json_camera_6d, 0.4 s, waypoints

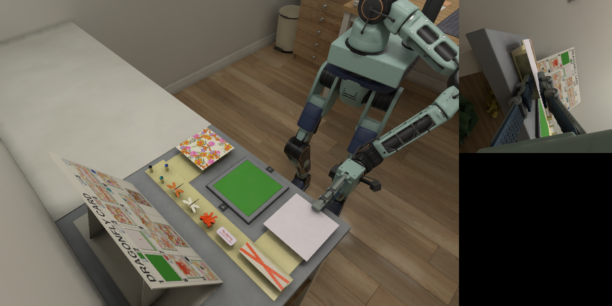R 252 154 880, -72 51 -47, 0 -68 -73, 13. Base. Camera 778, 0 -68 -74
{"arm": {"position": [0.252, 0.154, 0.880], "rotation": [0.692, 0.530, -0.490, -0.001, -0.678, -0.735], "gripper": 0.013}, "base": [0.000, 0.000, 0.000]}

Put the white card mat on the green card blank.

{"arm": {"position": [0.251, 0.154, 0.879], "rotation": [0.693, 0.529, -0.490, -0.001, -0.678, -0.735], "gripper": 0.001}, "base": [0.000, 0.000, 0.000]}
